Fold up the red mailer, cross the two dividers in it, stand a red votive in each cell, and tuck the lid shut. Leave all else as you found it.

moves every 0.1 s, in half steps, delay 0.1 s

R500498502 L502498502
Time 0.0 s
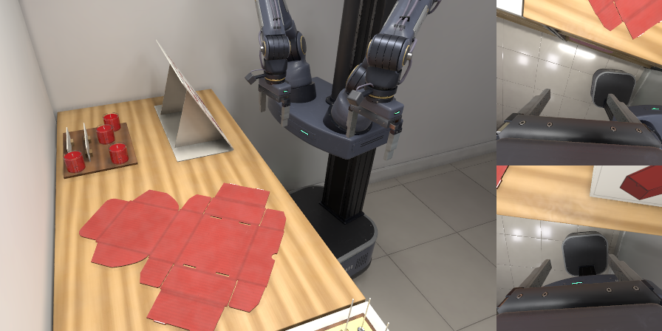C535 R520655539500600500445500583110e508549600 L573629454500600500445500583110e611545518

B500502499
B501509496
R502500502 B502518492
B503527489
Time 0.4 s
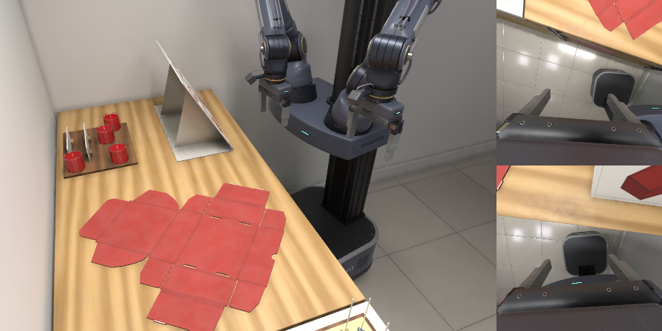C535 R521655536500600500446500584110e509549597 L573628451500600500446500584110e612545514

L502500500 B504535485
B505543482
B506550479
B507555477
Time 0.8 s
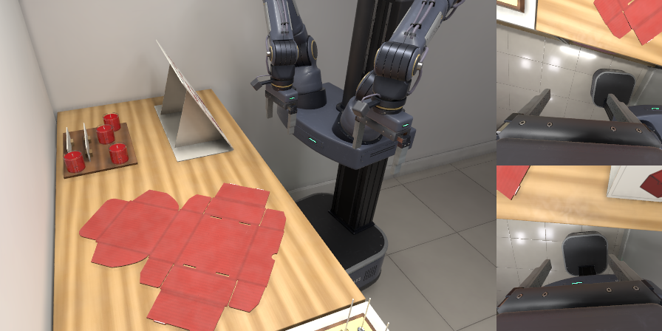C535 R527655523500600500450500587110e518549584 L574629435500600500450500587110e616545495

B507559475
B508564473
B509566472
B509568471
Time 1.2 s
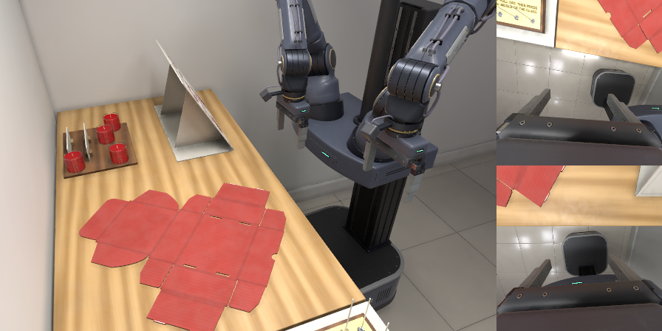C535 R533655502500600500458500591110e530549564 L573629410500600500458500591110e620545467

B509568471
B508566472
B508564473
B508561474
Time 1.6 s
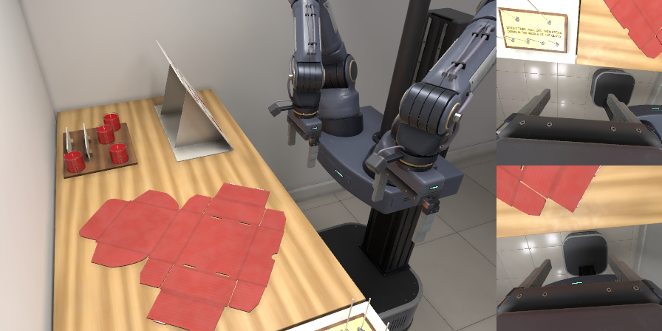C535 R538655479500600500466500594110e540549542 L570629384500600500466500594110e622545437

B507557476
B506551478
B505545481
B504538484
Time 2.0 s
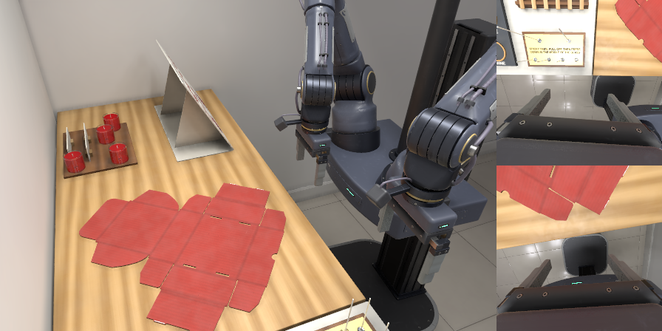C535 R541655461500600500472500596110e547549523 L566629364500600500472500596110e622545414

B504530487
B503521491
B501512495
hold
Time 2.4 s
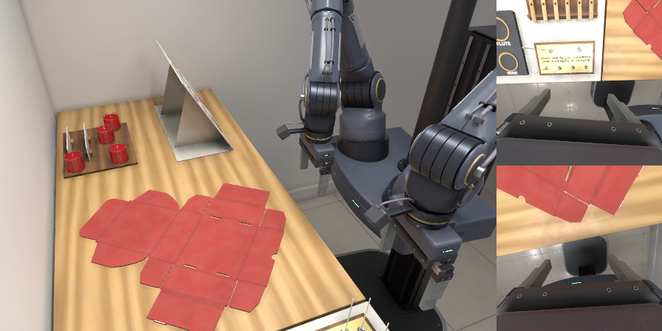C535 R542655453500600500475500597110e550549516 L564629356500600500475500597110e621545404

hold
hold
hold
hold
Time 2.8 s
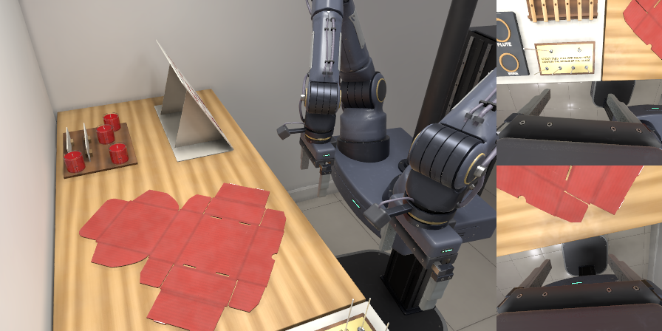C535 R542655453500600500475500597110e550549515 L564629356500600500475500597110e621545403

hold
hold
R494496500500486500500 L484498527500504500500
R486494497500470500500 L465498554500508500500
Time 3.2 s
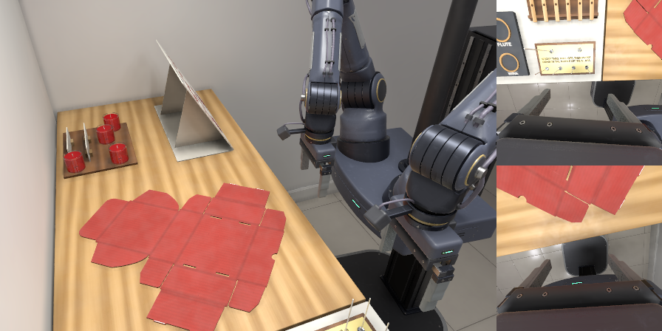C535 R541655453500600500471500596110e549550515 L563629358500600500476500597110e621545403

R484494497500464502500 L452496573500510500500
R486494495500464502497 L445496583500512500500
R486496495500466502500 L439498585500514500500
R484496495500464500500 L431502582500514500500
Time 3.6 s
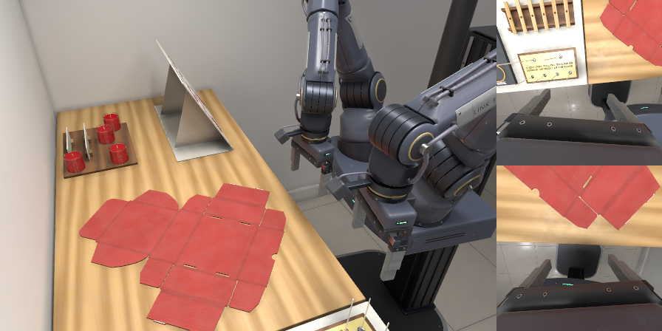C535 R538654451499600500446499584110e547551515 L550628374501600500485500599110e619545402

R484494495500464500500 L425506576500514500500
R484494495500464502500 L420508569500514502500
R484494495502466502500 L414512561500514502500
R486494495502466502500 L413516551502514502500
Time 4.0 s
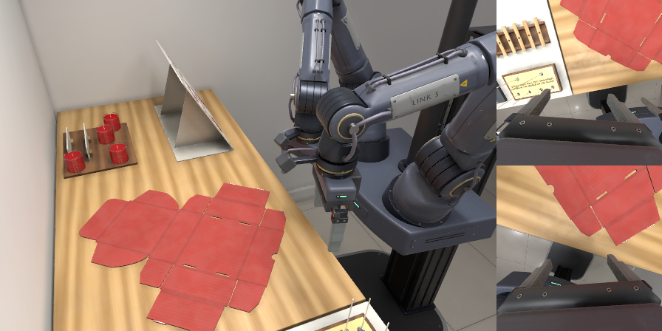C535 R534653450498600501426498567107e544553515 L532631389501600499495501600110e606547398

R484494493500464502500 L407520543502514500500
R484494495500466500497 L406522534500514500500
R484494497500466500500 L404524524500514502500
R486494495500466502496 L403526518500514502500
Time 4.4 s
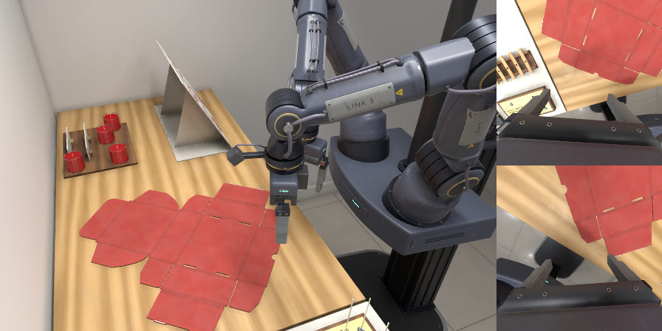C535 R530652448498600500410498544105e541555516 L511636396501600500506500600110e585552395

R486494493500466502500 L403528514500512502500
R484494493500466502500 L403528514500512502500
R484494495500464502500 L401528512500514502500
R486494495500464500500 L401528512500514502500
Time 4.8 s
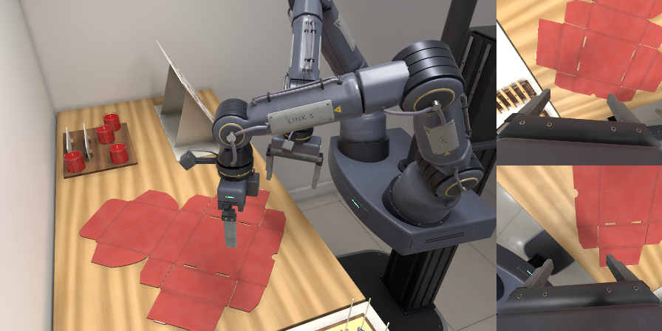C535 R526651447496600500402497519103e538556516 L489642399501600500516499599110e564563396

R486494495500466500500 L401528512498512502500
R484494495502466502497 L403528512498512502500
R484494493502464502500 L415526511500512502500
R486494495500468502500 L433518508500510502500
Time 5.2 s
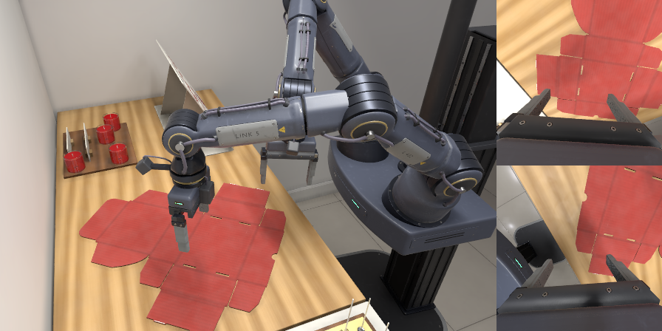C535 R523650445496600500400496491103e535559516 L468649402501600500525500597110e546580402

R492496498500482500500 L464508504
R500498500500494500500
hold
hold
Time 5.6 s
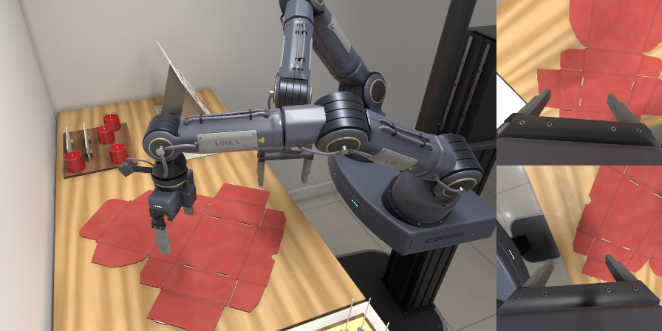C535 R522650445496600500402496483100e534559516 L463650402500600500528500596110e541585404

hold
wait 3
L504496502
R504498502
hold
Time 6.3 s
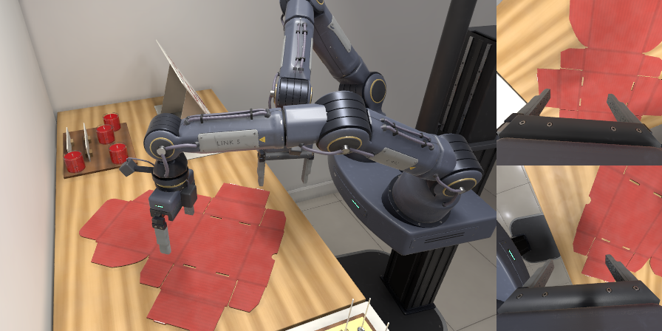C535 R522650445496600500402496483100e534559516 L463650402500600500527500596110e542584404

R502498500
hold
L502504500
L502528500
L502558500
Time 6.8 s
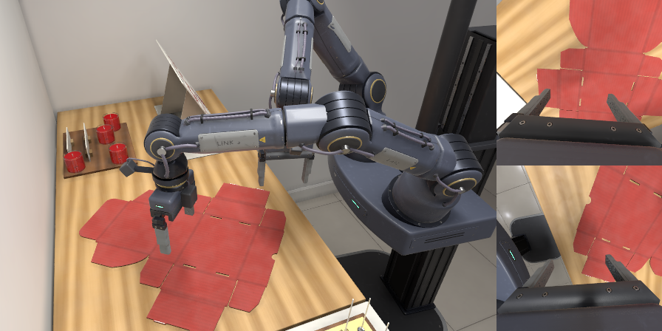C535 R522649445496600499402496483100e534559516 L463653402500600500527500596110e541585404

L502584502
L502594502500502500500
L502590500
L500574500
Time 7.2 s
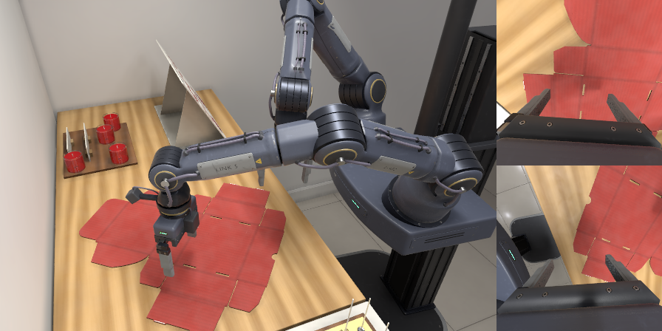C535 R522650445496600499402496483100e534559516 L463672402500600500528500596110e539592402

L502550500
L502528500
L502516502
L502512502
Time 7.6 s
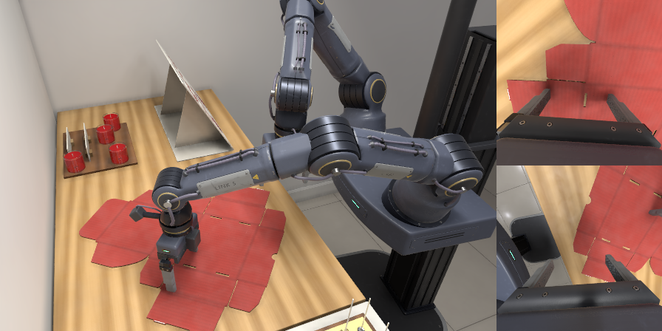C535 R522649445496600499402496483100e534559516 L463680402500600500528500596110e537595402

L502510502
hold
hold
R502510498 L512510501500494500500
R502522496e486512493 L526508500500488500500
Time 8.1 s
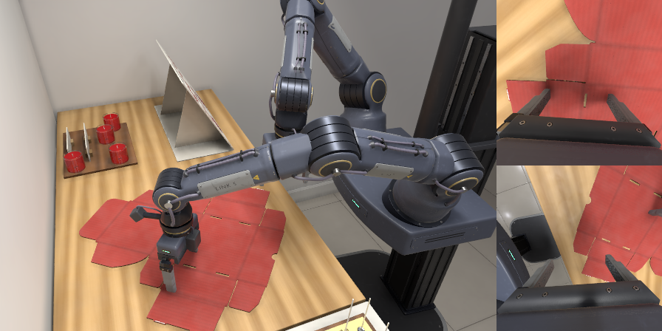C535 R522650445496600499402496483100e534559516 L463680402500600500528500596110e538595402

R502528496 L542508499500482498500
R502528496 L548508497500478498500e521470481
R502528494 L554508497500476498500e525468479
R502526494 L556508497500476498500
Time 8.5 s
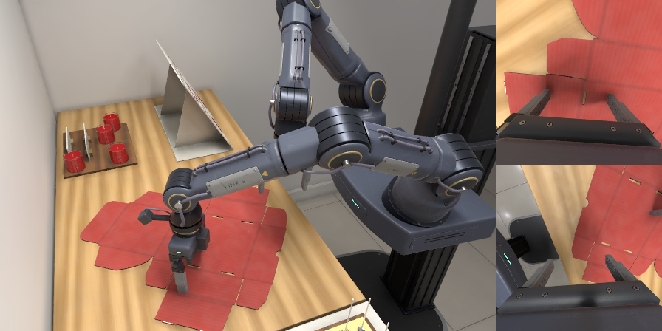C535 R522656444496600499401496483100e531562513 L470680401499600500514500599110e543587398

R502526496 L558508499500476498500
R502526496 L558508501500476498500
R502528496 L556508501500476498500
R502528494 L554508501500478498500
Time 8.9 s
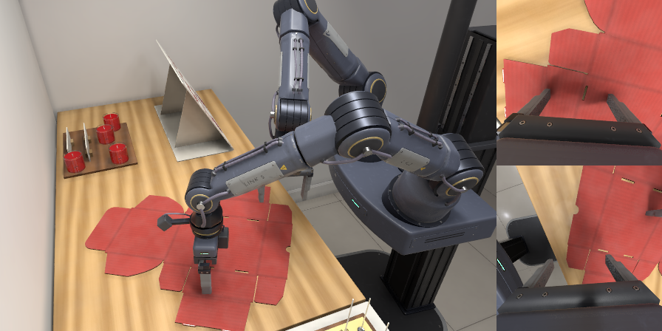C535 R522662442496600500401496483100e529565510 L481680401499600500496500600110e549579397

R502528494 L548508503500480498500
R502524496 L540508502500484498500
R500514498 L528508502
L514508501
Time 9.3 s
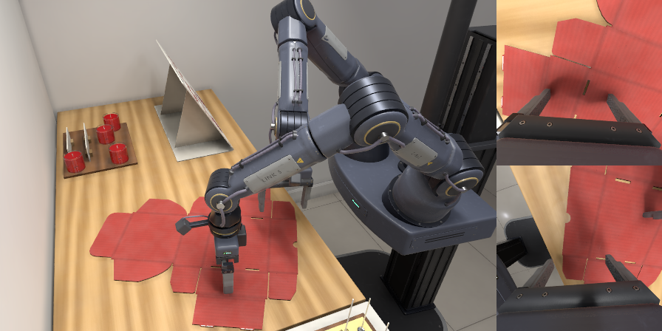C535 R522668441496600500402496483100e528567507 L489680401499600500484500599110e553574397

hold
hold
R501514484498512500500 L506498500
R500528468498524500500 L504490500
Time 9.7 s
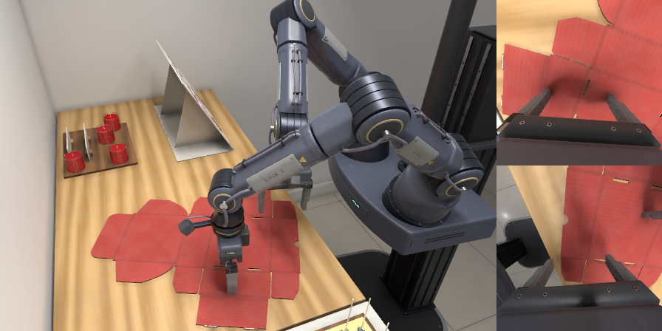C535 R522669441496600499401496484100e528568505 L490680401499600500483500599110e553574397

R500532462500528500500 L486488499500512498500
R500532464500528502500 L470490500500524500500
R499530478500518502500 L464496500500530500500
R502524494 L466500500500528500500
